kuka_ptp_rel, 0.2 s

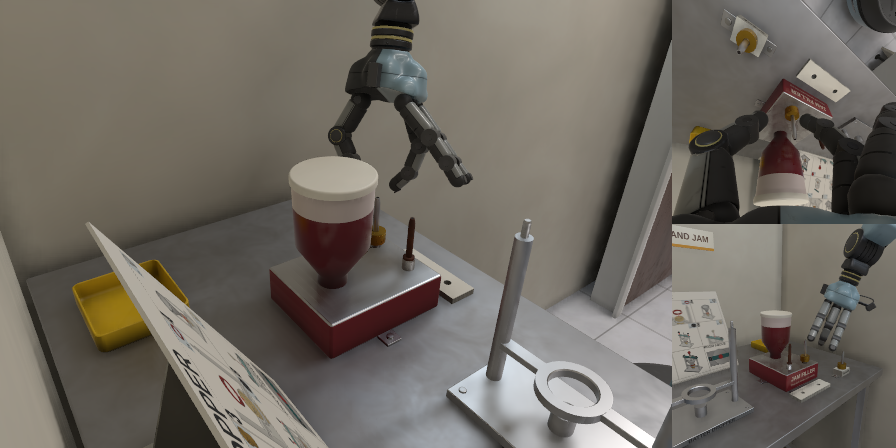R joints 50 42 43 105 -14 39 -151, 718 -122 943, 14 30 -94, -83 56 5, 43, tips 0 -34 176, 30 123 158, 0 32 178, -30 124 157. Torso joints 499. Camera 911 572 1268, -16 -85 -50, -98 18 1

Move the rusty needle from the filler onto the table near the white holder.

PTP_REL {A1 -0.78, A2 -1.80, A3 2.11, A4 2.52, A5 1.00, A6 -0.64, A7 1.21}
GRIP(42.2)
